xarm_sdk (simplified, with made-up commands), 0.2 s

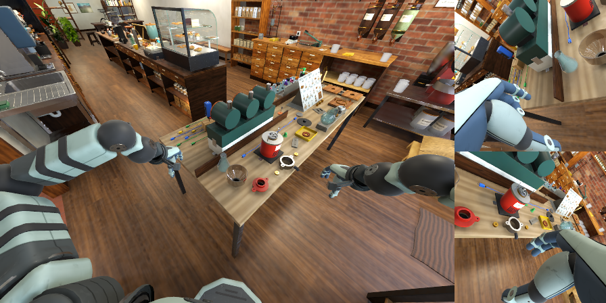R 475 -271 1117, 0 0 -100, 100 1 0, 64, tips 12 1 105, 20 78 105, 5 77 106, -9 33 56. L 468 267 1111, -1 0 -100, -100 -1 1, 49, tips 13 2 105, 13 -81 106, 5 -37 62, -9 -34 55. Base. Head 10 45. Camera 134 13 1564, 70 12 -71, 17 -98 0
right.set_servo_cartesian([475.2, -271.3, 1117.1, 179.8, 0.3, 90.5])
right.set_gripper_position(676)
right.move_thumb(12.5, 1.0, 104.5)
right.move_index(20.0, 77.8, 105.3)
right.move_middle(5.1, 77.5, 105.6)
right.move_ring(-8.5, 33.3, 55.6)
left.set_servo_cartesian([467.8, 267.4, 1111.2, 179.4, 0.2, -89.7])
left.set_gripper_position(512)
left.move_thumb(13.2, 2.3, 104.8)
left.move_index(12.8, -81.2, 105.5)
left.move_middle(5.0, -36.6, 62.4)
left.move_ring(-8.5, -33.7, 55.1)
base.move(0.0, 0.0, 0.0)
head.move(10.1, 44.9)

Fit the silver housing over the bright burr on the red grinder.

right.set_servo_cartesian([475.2, -271.2, 1117.2, 179.8, 0.3, 90.5])
right.set_gripper_position(674)
right.move_thumb(12.6, 1.0, 104.5)
right.move_index(19.8, 76.8, 105.1)
right.move_middle(5.1, 77.4, 105.6)
right.move_ring(-8.5, 33.3, 55.7)
left.set_servo_cartesian([467.8, 267.4, 1111.3, 179.4, 0.1, -89.7])
left.set_gripper_position(515)
left.move_thumb(13.3, 2.0, 104.7)
left.move_index(12.8, -81.5, 105.5)
left.move_middle(5.1, -36.7, 61.8)
left.move_ring(-8.5, -33.8, 55.1)
base.move(-7.9, -36.3, 1.4)
